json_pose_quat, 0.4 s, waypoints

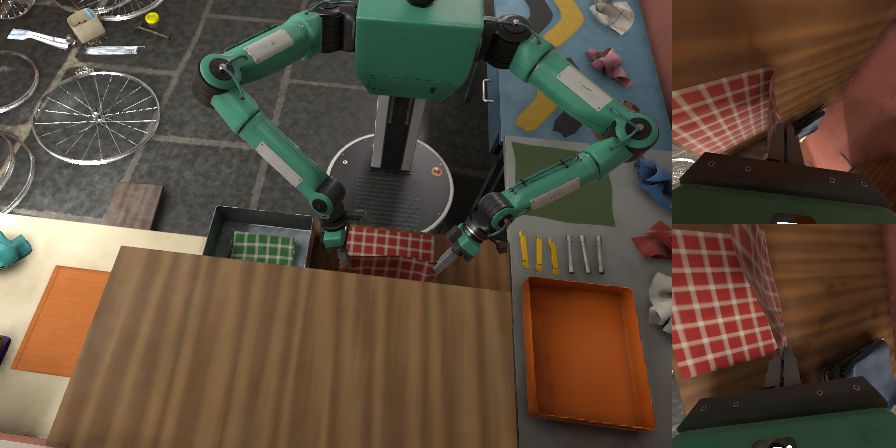R 665 -122 128, 40 26 -88, 91 -2 41, 2. L 655 125 133, 53 -55 -64, 77 -1 64, 2. Base. Camera 1161 -70 1277, -46 -7 -88, -13 99 -1
{"right": {"position": [0.665, -0.122, 0.128], "rotation": [0.054, 0.672, 0.699, 0.238], "gripper": 0.002}, "left": {"position": [0.655, 0.125, 0.133], "rotation": [0.422, 0.709, 0.565, 0.038], "gripper": 0.002}, "base": [0.000, 0.000, 0.000]}

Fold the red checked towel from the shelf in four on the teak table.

{"right": {"position": [0.627, -0.123, 0.097], "rotation": [0.064, 0.665, 0.700, 0.253], "gripper": 0.001}, "left": {"position": [0.615, 0.124, 0.100], "rotation": [0.427, 0.733, 0.520, 0.099], "gripper": 0.000}}
